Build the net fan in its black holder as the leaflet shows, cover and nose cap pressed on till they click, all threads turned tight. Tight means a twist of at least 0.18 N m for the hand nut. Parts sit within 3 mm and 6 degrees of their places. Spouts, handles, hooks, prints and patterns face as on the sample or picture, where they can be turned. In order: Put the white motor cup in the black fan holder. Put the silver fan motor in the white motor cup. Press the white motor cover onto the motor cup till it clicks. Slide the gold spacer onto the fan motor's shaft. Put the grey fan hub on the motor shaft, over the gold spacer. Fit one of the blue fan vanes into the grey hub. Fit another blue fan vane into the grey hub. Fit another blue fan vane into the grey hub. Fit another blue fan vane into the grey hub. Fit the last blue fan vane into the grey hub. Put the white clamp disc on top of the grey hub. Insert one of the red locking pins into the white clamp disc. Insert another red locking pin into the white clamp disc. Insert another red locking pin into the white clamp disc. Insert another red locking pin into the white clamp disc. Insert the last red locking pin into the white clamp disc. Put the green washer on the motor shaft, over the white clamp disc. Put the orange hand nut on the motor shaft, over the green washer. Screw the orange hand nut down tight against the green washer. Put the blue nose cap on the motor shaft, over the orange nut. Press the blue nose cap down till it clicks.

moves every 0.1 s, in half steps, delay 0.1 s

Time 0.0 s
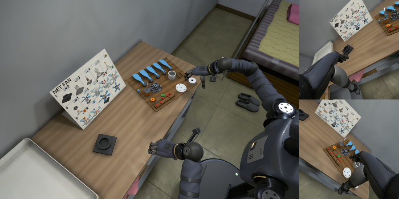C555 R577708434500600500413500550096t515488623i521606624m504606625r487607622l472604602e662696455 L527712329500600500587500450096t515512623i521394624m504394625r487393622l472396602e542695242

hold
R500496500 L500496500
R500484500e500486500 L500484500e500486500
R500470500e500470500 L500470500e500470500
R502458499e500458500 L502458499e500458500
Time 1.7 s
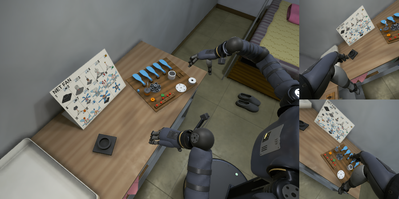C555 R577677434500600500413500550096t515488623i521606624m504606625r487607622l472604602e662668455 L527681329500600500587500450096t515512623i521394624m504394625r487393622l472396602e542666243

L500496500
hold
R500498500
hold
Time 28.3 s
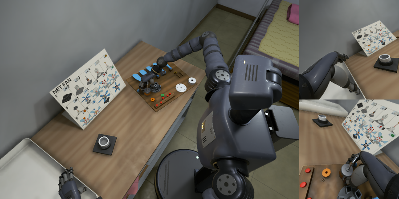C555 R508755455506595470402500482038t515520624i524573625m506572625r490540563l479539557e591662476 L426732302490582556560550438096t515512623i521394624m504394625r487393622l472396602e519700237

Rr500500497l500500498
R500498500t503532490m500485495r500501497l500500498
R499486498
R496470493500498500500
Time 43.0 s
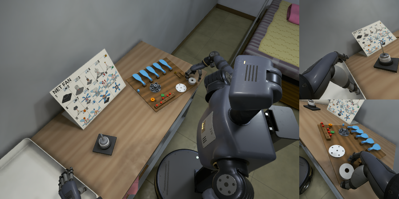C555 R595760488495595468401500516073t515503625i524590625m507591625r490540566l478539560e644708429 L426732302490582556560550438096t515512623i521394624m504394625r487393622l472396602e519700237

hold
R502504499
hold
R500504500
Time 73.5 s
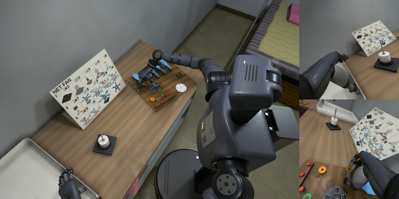C555 R502746457509597477410498457008t518530607i518561608m506544563r490543556l478542551e598701465 L426732302490582556560550437096t515512623i521394624m504394625r487393622l472396602e519700237

R425478415498482501500
R429478413498482501500
R431478410498482501500
R435478408501482502500t499500498i501495497
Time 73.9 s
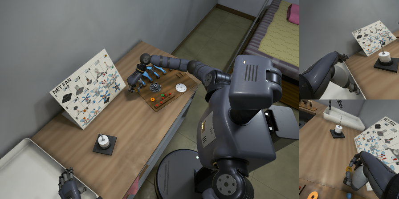C555 R487741439512597479417498445008t518530607i518561608m506545563r490543556l478542551e580704463 L426732302490582556560550437096t515512623i521394624m504394625r487393622l472396602e519700237

R438478406501482502500t499499499i501497498m500499501r500500501
R440478405498482501500i501496498m500499502r500499502l501499501
R442478404498482501500m500499503l501499502
R446476404500482500500i500497499r500499502
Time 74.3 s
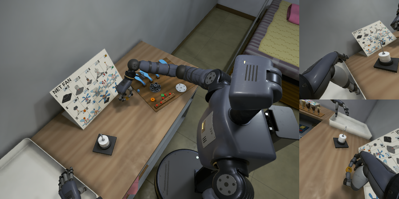C555 R473737419515597480425498434009t517529606i518561608m506544564r490542558l478541552e561708455 L426732302490582556560550437096t515512623i521394624m504394625r488393622l472396602e519700237

R450474402500482500500
R451474399500482500500
R451474399499482503500
R453472400499482503500
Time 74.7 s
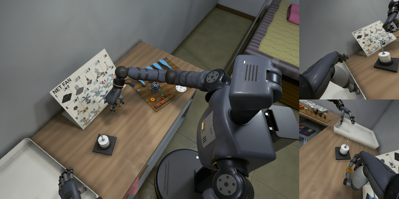C555 R463731398518597483435498424009t517529606i518561608m506544566r490542559l479541553e543708444 L426732302490582556560550437096t515512623i521394624m504394625r488393622l472396602e519700237

R455472399500482500500
R455474399500482500500
R455476399500484500500m500500501
R457482403501488502500t500502499
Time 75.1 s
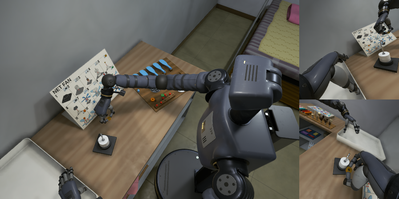C555 R453726376520597485446498416009t517529606i518561608m506544566r490542559l479541553e528704430 L426732302490582556560550437096t515512623i521394624m504394625r488393622l472396602e519700237

R464494415499492503500i501496498m500500499r500500499l500500499
R470508432498494501500t500503498i501495498m500501498r500501498
R483522459t500503498m500500497l500501498
R493528483t499504498i501494497m500501498r500501498
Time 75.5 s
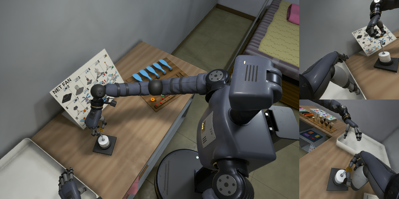C555 R446726359521597486451498413008t518529606i518561608m506545565r490542558l478541552e518698415 L426732302490582556560550438096t515512623i521394624m504394625r488393622l472396602e519700237

R498522496t499502498
Rt499500499i501496498
Rt499499499i501497498m500499501r500500501l501499501
Rm500499502r500499502l501499502
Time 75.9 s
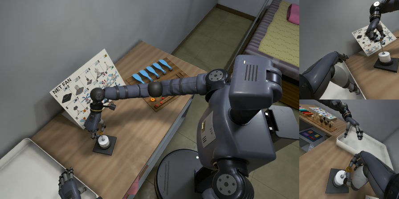C555 R445729358520597486451498413009t517529606i518561608m506545563r490543556l478542551e517699413 L426732302490582556560550437096t515512623i521394624m504394625r487393622l472396602e519700237

Ri500497499m500499502
Rm500500502
hold
hold
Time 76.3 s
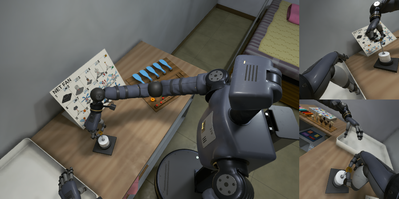C555 R445729358520597486451498413009t517528606i518560608m506544566r490542558l479541553e517699413 L426732302490582556560550438096t515512623i521394624m504394625r487393622l472396602e519700237

R502502499507500501500
R502506499513500502500
R501508497510500502500t500502500r500500501l500500501
R499508498
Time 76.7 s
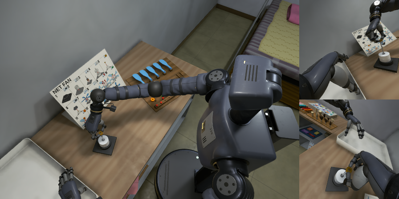C555 R445730358519598491451502413009t517528606i518560608m506544566r490542558l479541553e517699413 L426732302490582556560550438096t515512623i521394624m504394625r487393622l472396602e519700237

R500506500
R501506502
R501508502
R500508500
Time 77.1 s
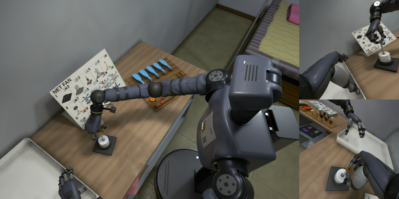C555 R445732358520598492451503413009t517529607i518561608m506544566r490542559l478541554e517699412 L426732302490582556560550438096t515512623i521394624m504394625r488393622l472396602e519700237

hold
hold
hold
R500516500
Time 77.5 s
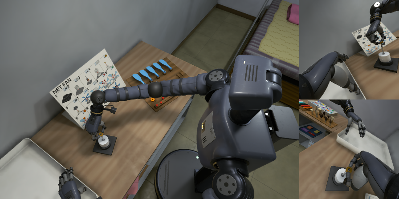C555 R445733358519598492451502413009t517529607i518561608m506544566r490542559l478541554e517699412 L426732302490582556560550438096t515512623i521394624m504394625r487393622l472396602e519700237

R500534500
R500546500
R500548500
R500550500
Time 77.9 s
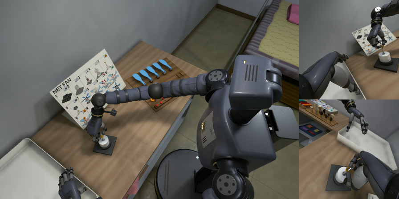C555 R445740358520598492451503413009t517529607i518561608m506544566r490542559l478541554e518701411 L426732302490582556560550438096t515512623i521394624m504394625r488393622l472396602e519700237

R502550499
R500540500
R500530500
R500516500
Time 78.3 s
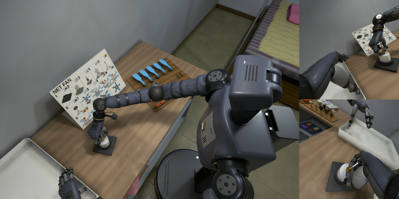C555 R445749358520598492451502413009t517529607i518561608m506544566r490542559l478541554e519704409 L426732302490582556560550438096t515512623i521394624m504394625r487393622l472396602e519700237

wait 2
Ri500498499
Rt500499500i500499500
Rt500498500i500501500
Rt500497500i500503500
Rt499496500i499504500
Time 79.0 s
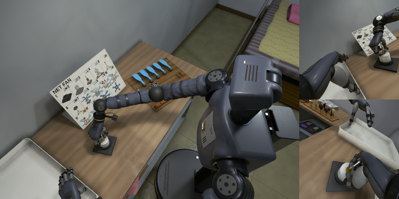C555 R445751358519598492451502413010t517528607i518561608m506544566r490542559l478541554e520704409 L426732302490582556560550438096t515512623i521394624m504394625r488393622l472396602e519700237

Rt499493501i499510500m500500502r500499502l500500501
Rt500496500i499508500m500499505r500500502l500500502
Rm500500505r500500502
Rm500500505r500500502l500500502
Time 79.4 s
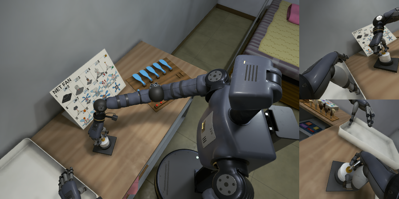C555 R445751358520598492451503413021t517522607i517570608m506544569r490541561l478541555e520704409 L426732302490582556560550438096t515512623i521394624m504394625r487393622l472396602e519700237

Rm500500503
Rr500500502l500500502
Rm500500501r500500502
R500498500
Rr500499501l500499501
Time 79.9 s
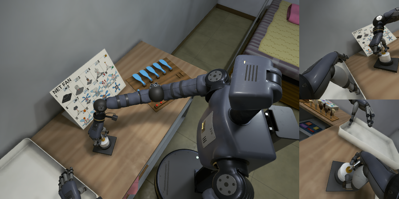C555 R445751358520598492451502413021t517522607i517572608m506544574r490541564l478541558e520704409 L426732302490582556560550438096t515512623i521394624m504394625r487393622l472396602e519700237

R500488500r500499501
R500474500r500499501l501499501
R501458502l501499501
R501448502r500500501
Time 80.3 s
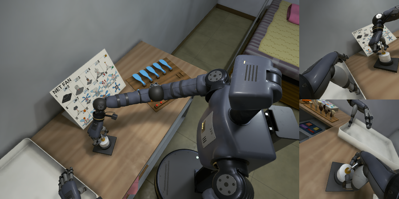C555 R445747358519598492451502413021t517522607i517572608m506544574r490540565l478539559e519704409 L426732302490582556560550438096t515512623i521394624m504394625r487393622l472396602e519700237

R500436500
R500430500
R502432499
R500442500
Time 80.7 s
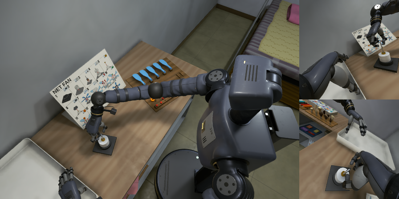C555 R445734358519598492451502413021t517522607i517572608m506544574r490540566l479539560e518700412 L426732302490582556560550438096t515512623i521394624m504394625r487393622l472396602e519700237

R500460500
R500480500
hold
hold
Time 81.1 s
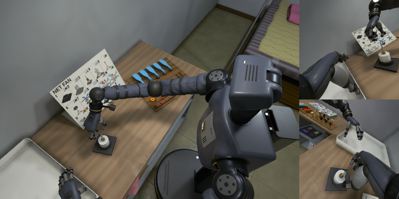C555 R445726358519598492451502413021t517522607i517572608m506544574r490540566l479539560e516697412 L426732302490582556560550438096t515512623i521394624m504394625r488393622l472396602e519700237

hold
Rt500500501i500501502m500500501
Rt500495508i500508510m499501512
Rt501484516i501520516m499511533
Rt501473515i503528512m499541546
Rt501473507i507522504m501555535
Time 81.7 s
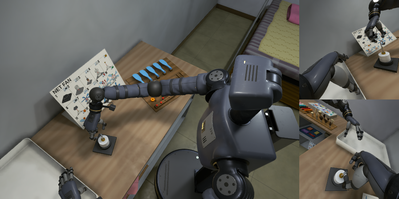C555 R445726358519598492451502413027t517519612i516578616m506544583r490540566l479539560e516697412 L426732302490582556560550438096t515512623i521394624m504394625r487393622l472396602e519700237

Rt498484501i503509501
Rt497493499i504504500m501526502
Rt497497499
hold
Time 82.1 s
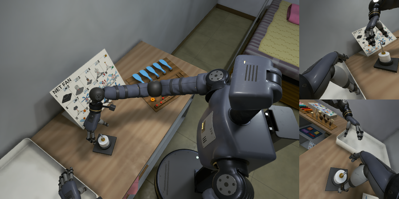C555 R445727358520598492451502413096t516489623i522605625m506601626r490540566l479539560e516697412 L426732302490582556560550438096t515512623i521394624m504394625r488393622l472396602e519700237

hold
R506484511500502500500t500506502i500495501m500496500
R513468525500504500500i500495501m500495500
R525470548501508502500t500505501i500497500e522506554
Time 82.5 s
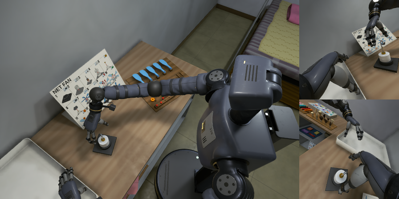C555 R445725359519598492450502413096t515489623i524602625m506605625r490540566l479539560e516697413 L426732302490582556560550438096t515512623i521394624m504394625r487393622l472396602e519700237

R539484568501512502500t500503501i500505499m500501500
R551500586502516504500t500506501i500504499m500498500r500500498l500500498
R555510593502520504500t500499500i500505499m500499500r499500500l500501500
R556518597502522504500t500503500m500497500r500500499l500500499
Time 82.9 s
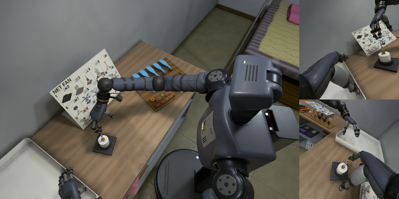C555 R453722372517598491443502418090t515496625i523599627m506602625r490540566l479539559e524701427 L426732302490582556560550438096t515512623i521394624m504394625r487393622l472396602e519700237

R555522595502522504500t500507501i500499500m500496500r500500498l500500498
R555524595504522503500t500510502i500497501m500495501r500500497l501500497
R555524595504522503500t500496499i500502499m501500500r500500502l500500501
R557526594504522503500t500492498i500501499m500503500r500500502
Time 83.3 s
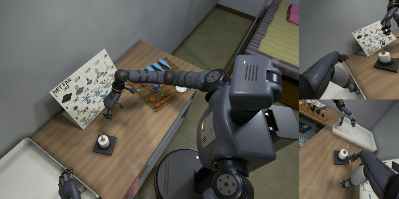C555 R463725390512599490432501427083t515501626i523599626m506598625r490540564l479539558e542707443 L426732302490582556560550438096t515512623i521394624m504394625r488393622l472396602e519700237

R559526593504522503500t500492498r500500502
R558524591504522503500i500501499r500500501
R560524590504522503500i500500499
R563524591504522503500
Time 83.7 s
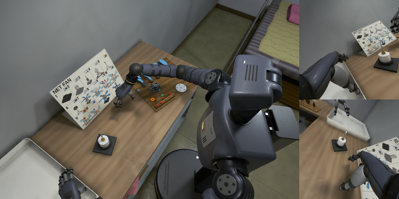C555 R475731410508599491421501439088t515495625i523596627m506600626r490540566l478539559e562707457 L426732302490582556560550438096t515512623i521394624m504394625r487393622l472396602e519700237

R564524590505522502500i500501499
R565524588505522502500i501507498
R565524588505522502500e600452530
R568522584505522502500e596456519
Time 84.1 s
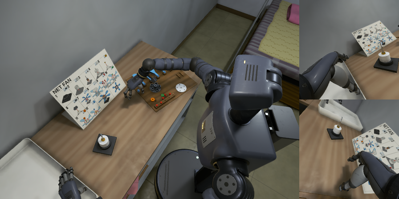C555 R490736432504600494411501455087t515494625i523592628m506600626r490540566l478539559e584699466 L426732302490582556560550438096t515512623i521394624m504394625r487393622l472396602e519700237

R568524580505522502500i500501499e593470505
R569526579505522502500i500505498e591492488
R574530578505522502500i500501499
R576534578504522500500i501507498
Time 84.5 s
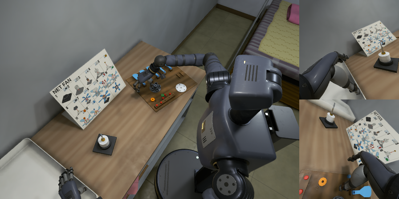C555 R503741449501600496405500470087t515494625i523593628m506600626r490540566l478539559e604693467 L426732302490582556560550438096t515512623i521394624m504394625r488393622l472396602e519700237

R575536573504520500500i500501499
R565540563504516498500i501507498
R553540549504510498500i500501499
R536538533i501507498
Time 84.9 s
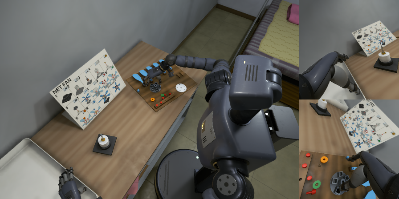C555 R519748465500600499401500484087t515494625i523592628m506600626r490540566l478539559e620698459 L426732302490582556560550438096t515512623i521394624m504394625r488393622l472396602e519700237

R521534518i501507498
R508522507
Ri500501499
R500500500i500505498
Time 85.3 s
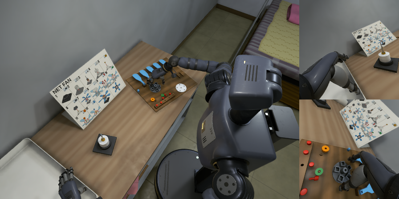C555 R524755469500600500401500486088t515494625i524595627m506600626r490540566l478539559e624700456 L426732302490582556560550438096t515512623i521394624m504394625r487393622l472396602e519700237

hold
Ri500501499
Ri500505498
Ri500501499
R500510500i501507498
R500522500i500501499
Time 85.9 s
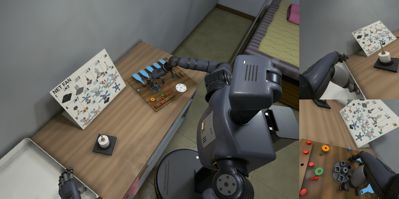C555 R524755470500600500401500486087t515494625i523592628m506600626r490540566l478539559e624700456 L426732302490582556560550438096t515512623i521394624m504394625r487393622l472396602e519700237

R500528500i501507498
R500528500
R502526499
R502520499i500501499
